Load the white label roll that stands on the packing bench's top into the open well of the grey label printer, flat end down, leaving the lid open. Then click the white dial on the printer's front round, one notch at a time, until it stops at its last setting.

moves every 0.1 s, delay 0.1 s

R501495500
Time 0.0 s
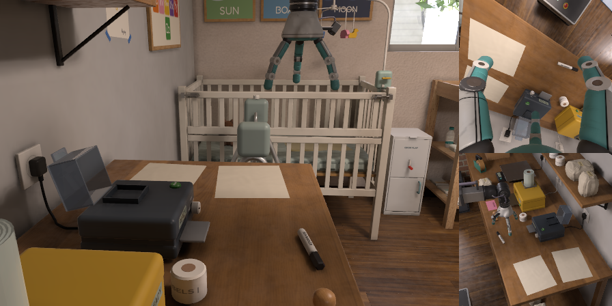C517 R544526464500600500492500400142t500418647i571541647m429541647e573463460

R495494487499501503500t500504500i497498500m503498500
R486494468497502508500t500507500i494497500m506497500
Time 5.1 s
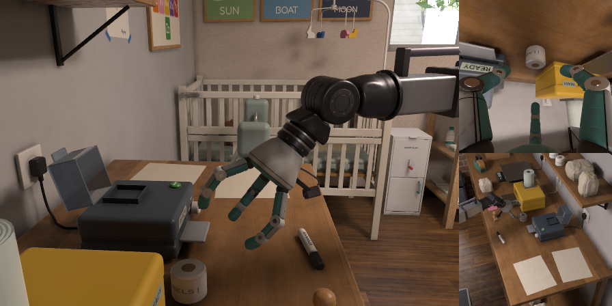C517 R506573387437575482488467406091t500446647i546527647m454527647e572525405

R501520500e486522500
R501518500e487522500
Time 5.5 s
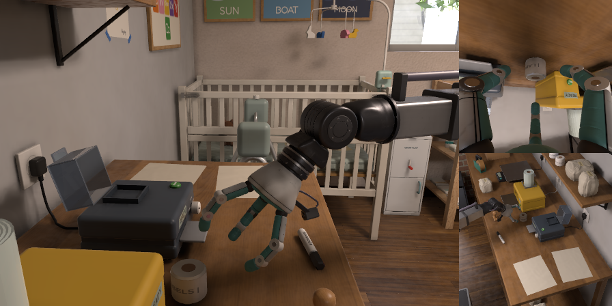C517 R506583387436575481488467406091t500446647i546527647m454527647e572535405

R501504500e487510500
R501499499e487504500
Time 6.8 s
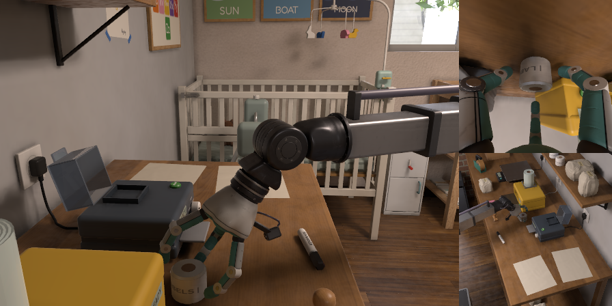C517 R488593381446582484485472405079t500451646i541523647m459523647e548540398

R496497498t500499500i503502500m497502500
hold
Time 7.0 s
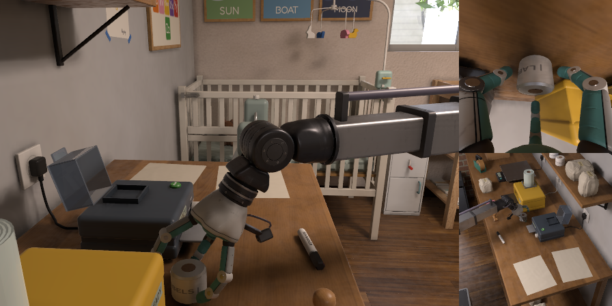C517 R487594381448584485484473405083t500450646i542524647m458524647e546540398

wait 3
Rt500502500i498499500m502499500
Rt500505500i495497500m505497500
Rt500509500i492496500m508496500
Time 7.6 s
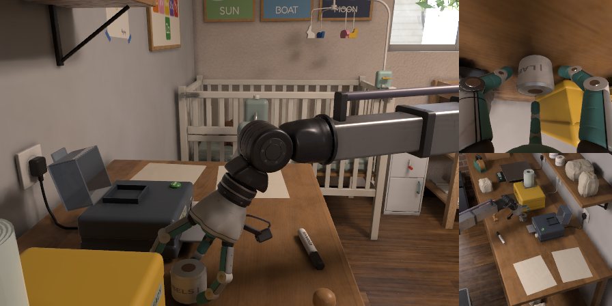C517 R487594381448584485484473405084t500450646i543525647m457525647e546540398

Rt500511500i491495500m509495500
Rt500511500i490494500m510494500
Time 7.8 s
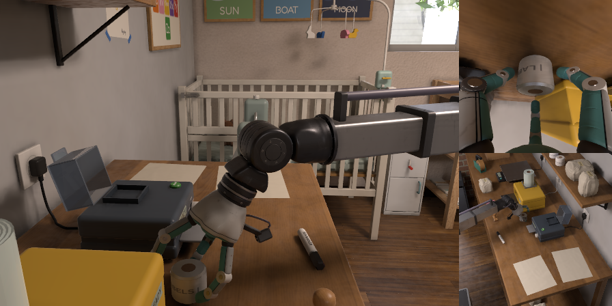C517 R487594381448584485484473405075t500455646i540523647m460523647e546540398

Rt500511500i490494500m510494500
Rt500498500i501500500m510494500
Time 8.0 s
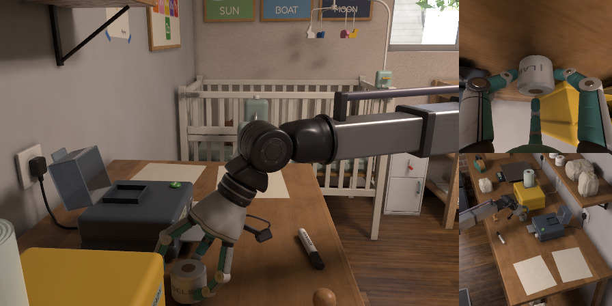C517 R487594381448584485484473405064t500461647i535520647m466520647e546540398

Rt500503499i496496498m502499499
Rt500506498i491492497m504498498
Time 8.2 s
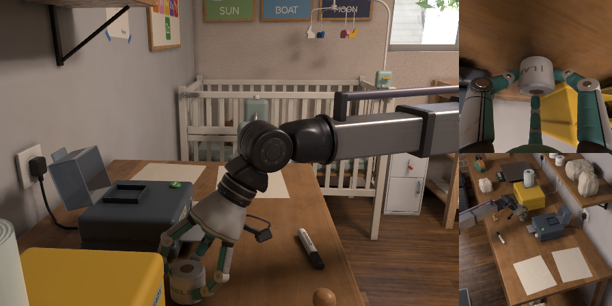C517 R487594381448584485484473405058t500462647i534521648m471516647e546540398

Rt500512497i486490495m506497496
Rt500511497i487491496m507496497
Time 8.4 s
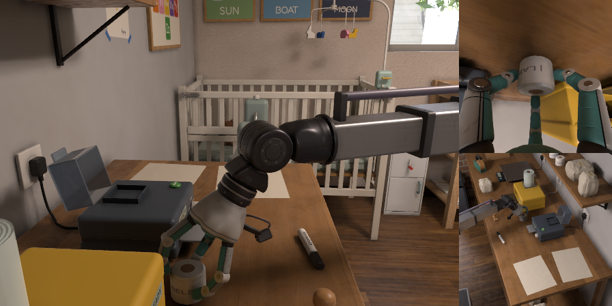C517 R487594381448584485484473405056t500462647i533520647m473516646e546540398

Rt500512497i487490496m508495497
hold
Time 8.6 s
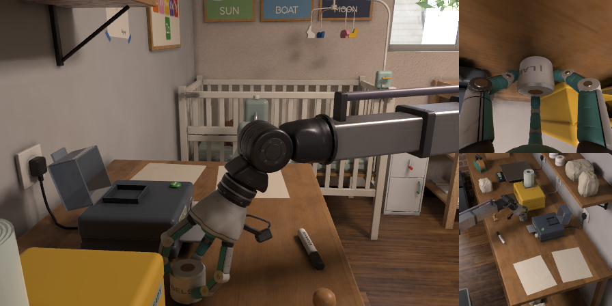C517 R487594381448584485484473405055t500462646i533520646m473515645e546540398

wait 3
R501490500e486497501
R501483500e486490501
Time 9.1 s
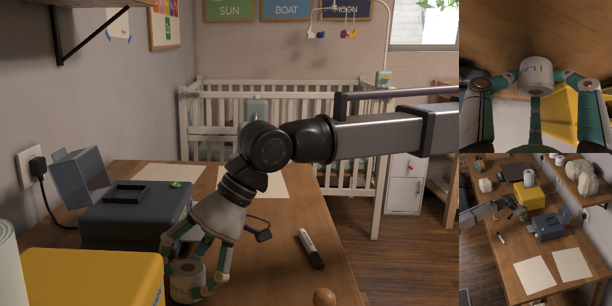C517 R487594381448584485484473405055t500463646i533520646m473515645e546540398

R501475500e486482501
R501469500e488478501
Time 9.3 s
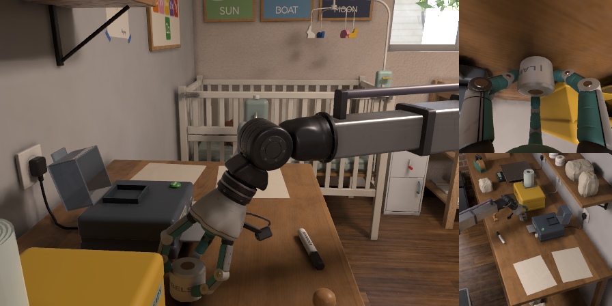C517 R487592381448584485484473405055t500463646i533520646m473515645e546539398

R501464500i488489496m507496498e490477501
R501464500e489477501
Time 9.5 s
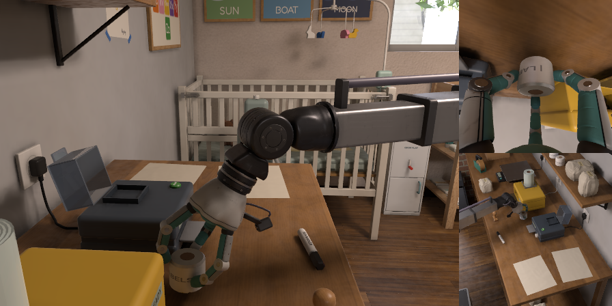C517 R487587381448584485484473405055t500463646i533520646m473515645e546534398

R501466500e488477501
R501467500e486478500
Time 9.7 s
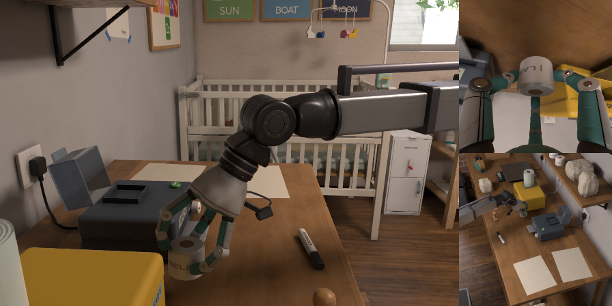C517 R487581381446583484485472405055t500463646i533520646m473515645e547529398

R501467500e486478500
R501467500e486478500
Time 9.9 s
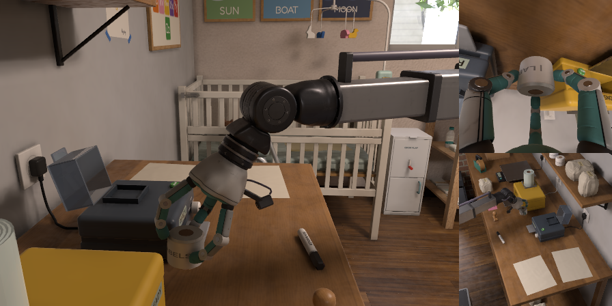C517 R486577381446583484485472405055t500463646i533520646m473515645e547524398

R501467500e486478500
R501468500i488488496e485478500
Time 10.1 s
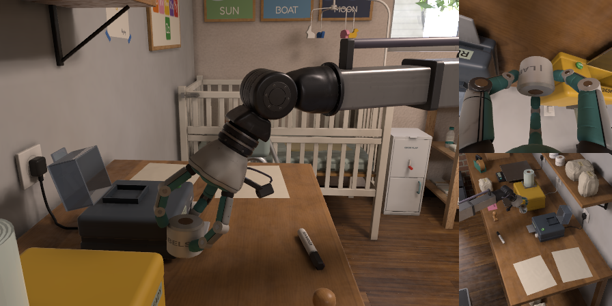C517 R486572381446583484485472405055t500463646i533520646m474515645e547519398

R501472500e483478500
R501480500e482485499
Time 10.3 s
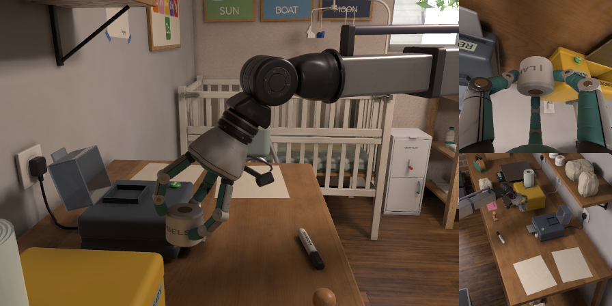C517 R486567381447583484484472405055t500463646i533520646m474515645e547514398

hold
hold
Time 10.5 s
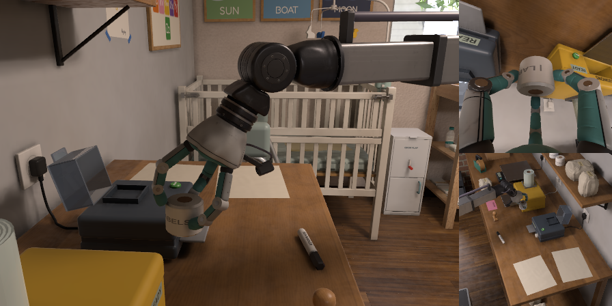C517 R486563381448584485484473405055t500463646i533520646m474515645e546510398

R492494512500502500500
R483494525500503499500
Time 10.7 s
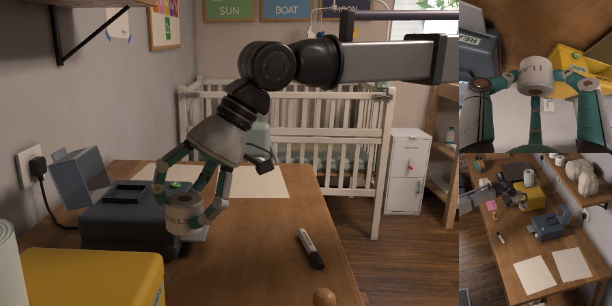C517 R486563381448584485484473405055t500462646i533520646m474515645e546510398

R475494535500505499500
R473494538500505499500
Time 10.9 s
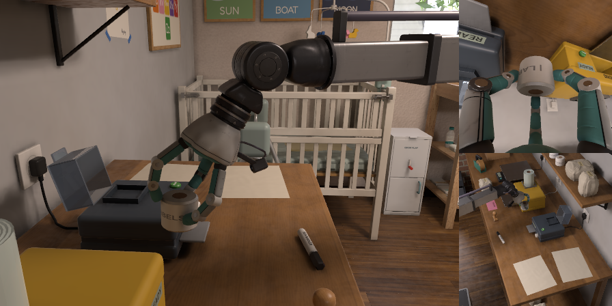C517 R483563386448584486482473405055t500462646i533519646m474515645e542510401

R471494541501505499500
R471494542501506499500
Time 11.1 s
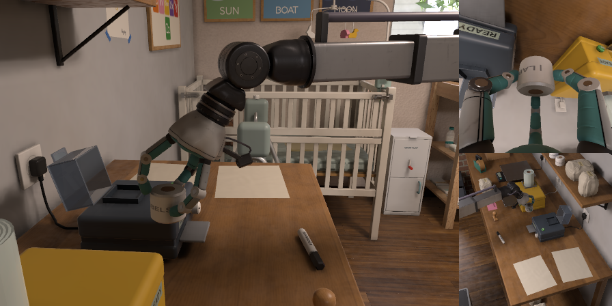C517 R477564394448584488478473406055t500462646i533519646m474515645e537510407

R471493541501506499500
R471493541501506499500
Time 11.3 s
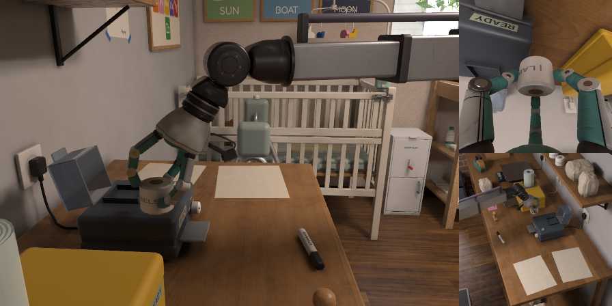C517 R470564403448585491474474407055t500462646i533519646m474515645e530510413

R470493542501505499500t500512497i488488496m506496499
R471493540500505499500
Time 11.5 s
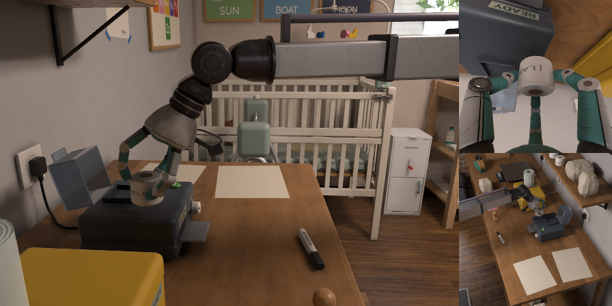C517 R464564412449586493470475408055t500462646i533519646m474515645e524510419

R475493535500505500500
R480492529501504500500
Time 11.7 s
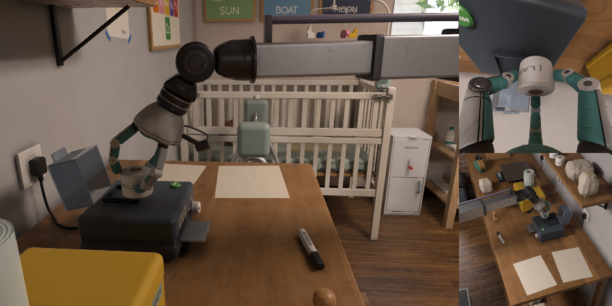C517 R457565420449586495467475409055t500463646i533519646m474515645e517510426

R486492521501503500500
R491491515
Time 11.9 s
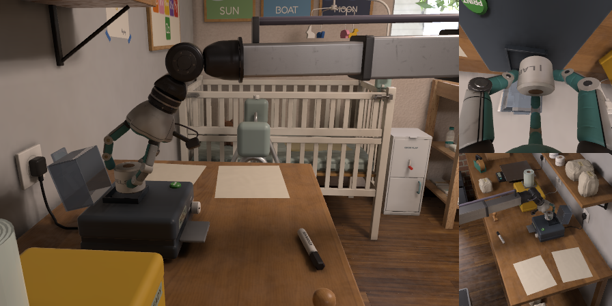C517 R452565427449586497464475410055t500462646i533519646m474515646e512510430

R496491507500501500500
hold
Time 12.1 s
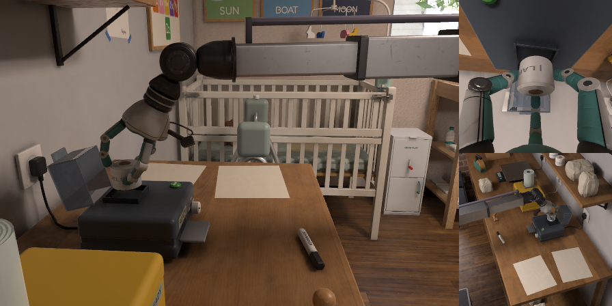C517 R450565430449586498462475411055t500462646i533519646m474515646e510510433

hold
hold
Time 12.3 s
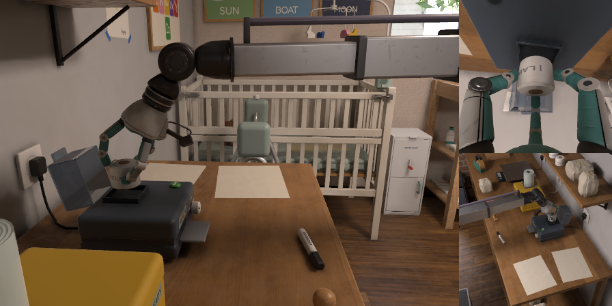C517 R449565431449586498462475411055t500462646i533519646m474515646e509510433

hold
R501496500e484505501
R501503500e484512501
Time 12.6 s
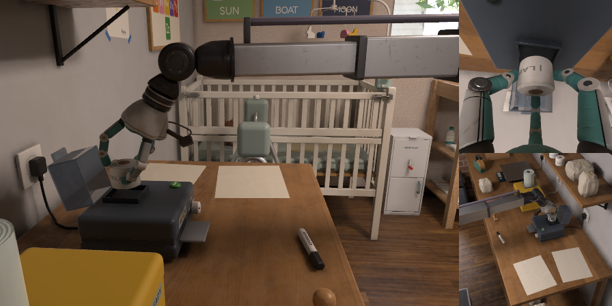C517 R449565431449586498462475411055t500462646i533519646m474515646e509510433

R501508500m505495498e484517501
R501507500e484515501
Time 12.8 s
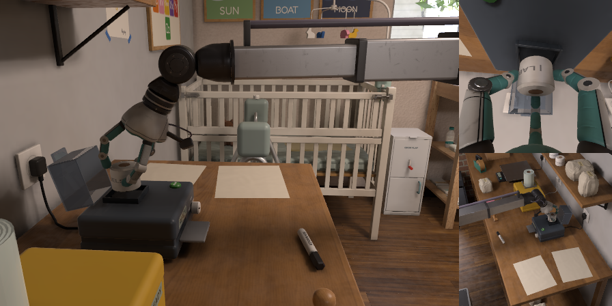C517 R449567431449586498462475411055t500462646i533519646m474515646e509512433

hold
hold
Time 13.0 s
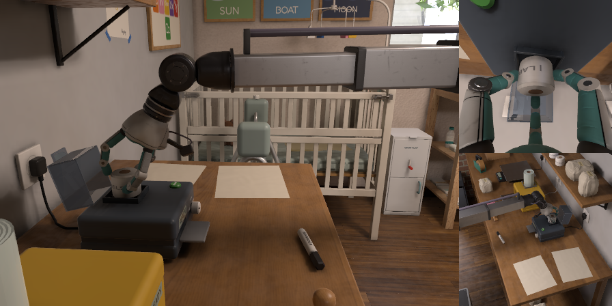C517 R449571431449586498462475411055t500462646i533519646m474515646e509516433

R501491500500500499500
hold
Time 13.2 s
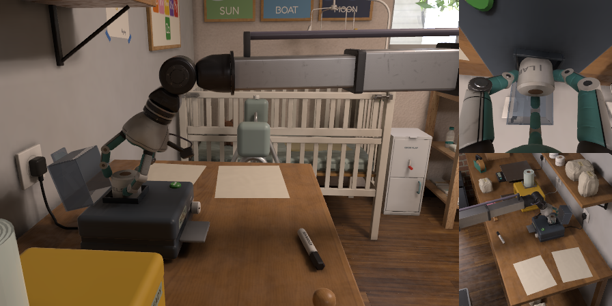C517 R449571431449586498462475411055t500462646i533519646m474515646e509516433

hold
Rt500510498i490491498m504497499
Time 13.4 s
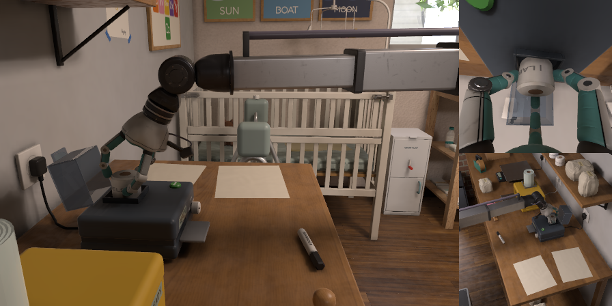C517 R449571431450586498462476411055t500462646i533519646m474515646e509516433

Rt500504499i496496499m502499499
Rt500499500i501500500m499500500
hold
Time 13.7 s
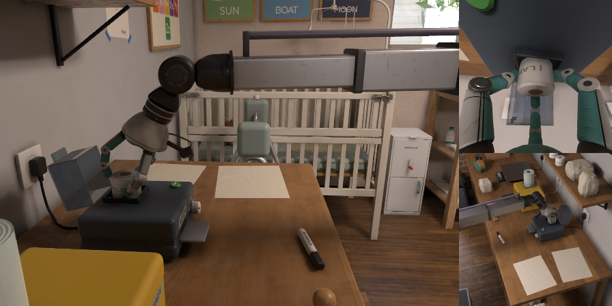C517 R449571431450586498462476411055t500462646i533520647m473515646e509516433

Rt500499500i501500500m499500500
Rt500499500i501500500m499501500
Rt500498500i502501500m498502500
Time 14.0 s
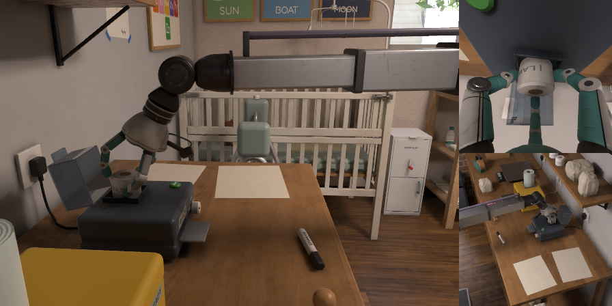C517 R449571431450586498462476411059t500460647i535521646m472516646e509516433

Rt500493500i506503500m493504500
Rt500491500i509504500m488507501
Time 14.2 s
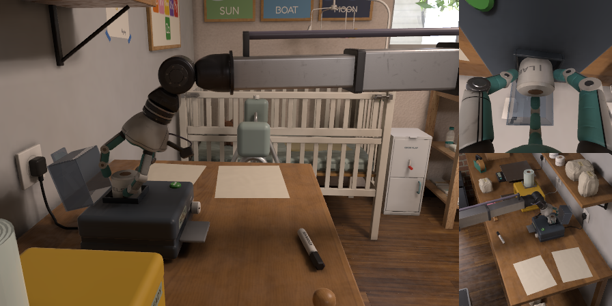C517 R449571431450586498462476411063t500458647i536521646m470517646e509516433

Rt500493500i506503500m489507501
Rt500497500
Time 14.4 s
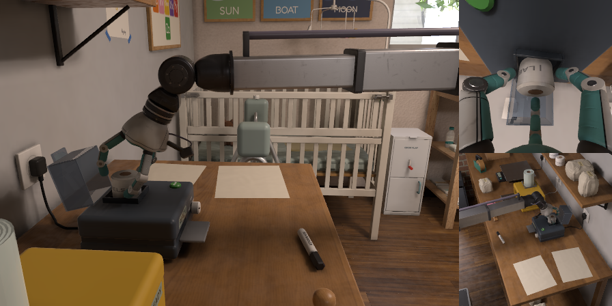C517 R449571431450586498462476411074t500453647i540523647m464520646e509516433

Rm496502500
Rm498501500
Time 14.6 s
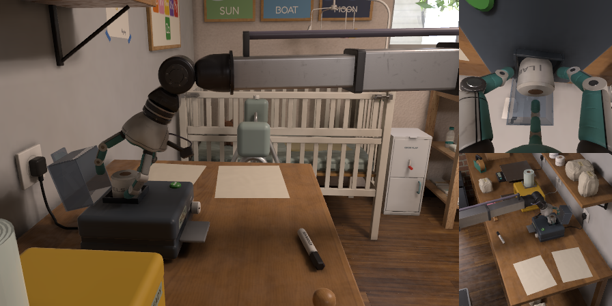C517 R449571431450586498462476411079t500452647i541524646m459523647e509516433

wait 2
R504486500500500505500
R508480500500500511500
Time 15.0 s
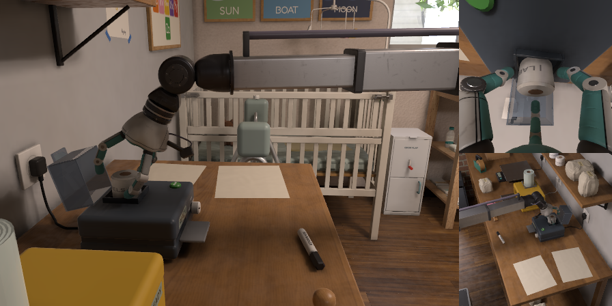C517 R449571431450586498462476411080t500452647i541524646m459524647e509516433

R521473500501499515500
R533470501502498516500t500502500i499499500m502499500
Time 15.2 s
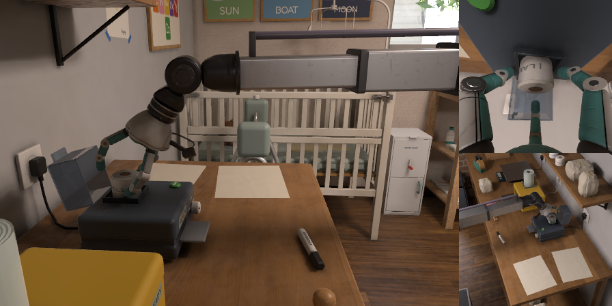C517 R451569431443582498464473411080t500452647i542524646m459524647e514516433

R544473503506496514500t500505500i495497500m505497500
R549480504511493509500t500509500i492495500m508496500
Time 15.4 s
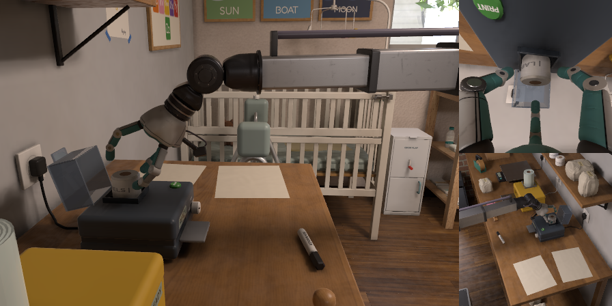C517 R457564431434575498468470410080t500452647i542524646m459524647e526516433

R545487504515491504500t500511500i490494500m509495500
R537491505517491501500t500511500i490494500m510494500
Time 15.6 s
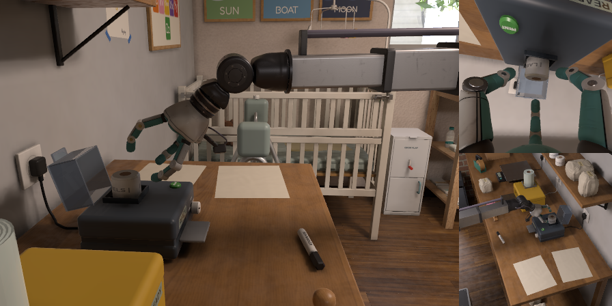C517 R467561432429570500475475407072t500456647i538522647m462522647e539516433

R529493505517491500500t500511500i490494500m510494500
R524493505517491499500t500502499i497498499m503498499
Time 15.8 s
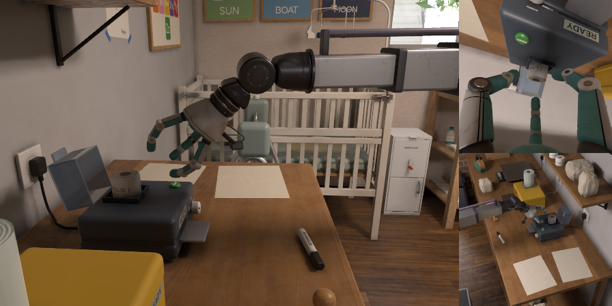C517 R475560433428569504481486403058t500463647i532519647m468519647e547516432

R521493505518491498500t500506499i493496498m507496498
R519492505518491498500t500502500i499499500m502499500
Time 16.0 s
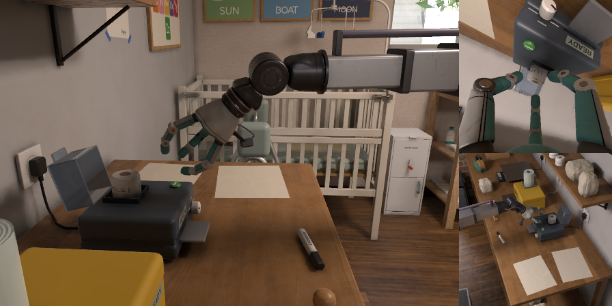C517 R481560435428569509490502401048t500468646i528516646m473516646e555517431

R517491504517491498500t500503501i497498501m503498501
R515491504517491498500t500501500i499500500m501499500
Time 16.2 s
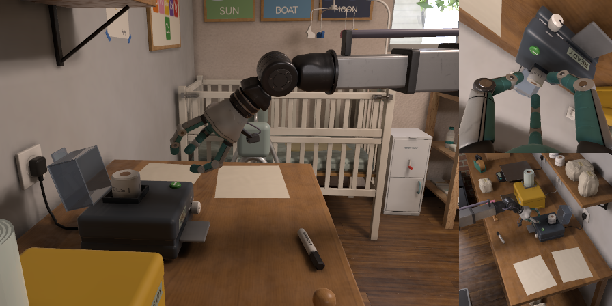C517 R484560436428568512495512401043t500470646i526515645m475514646e556517430

R514490504517491498500t500505499i493496498m507496498
R513489505517491498500t500501500i500501500m501500500
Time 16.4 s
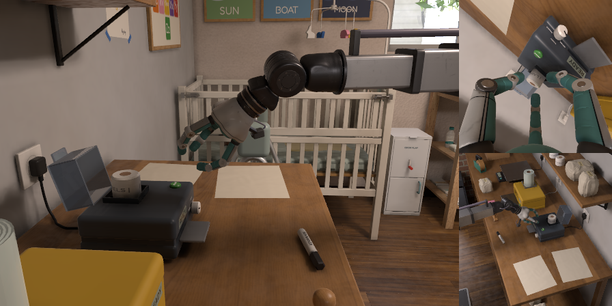C517 R487559437428567516502524403042t500471647i525514646m475514647e560517429

R512489505517491498500t500503499i496498499m504498499
R511489505518491498500t500499500i502501501m497502501
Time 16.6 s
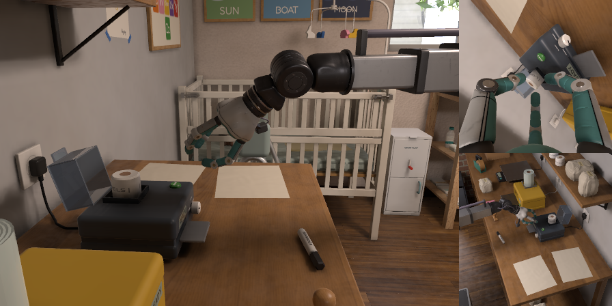C517 R489558438427566519509536407035t500473646i522513645m479512645e562516429

R511488504518491499500t500499501
R511487504517491499500i502501501
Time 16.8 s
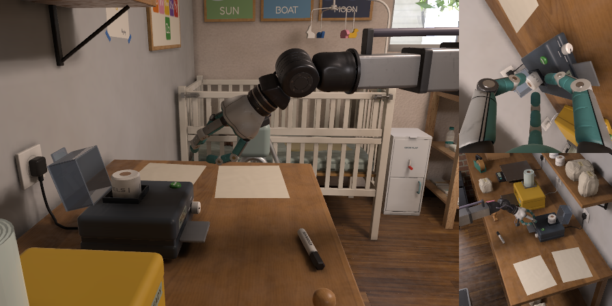C517 R491557439427564523516548414035t500474646i522513645m479512646e565516428

R509488503514492499500
R506490502511494499500
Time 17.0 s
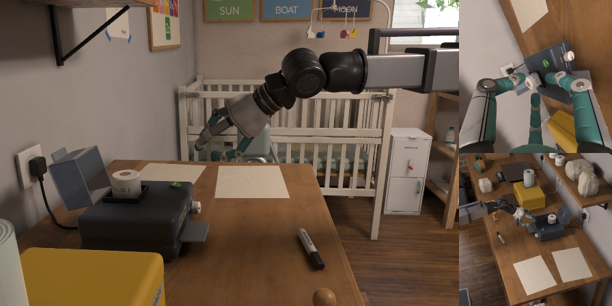C517 R494555440426562526521558422039t500472647i523514646m477514646e568516427

R503492501506497500500
R502493501
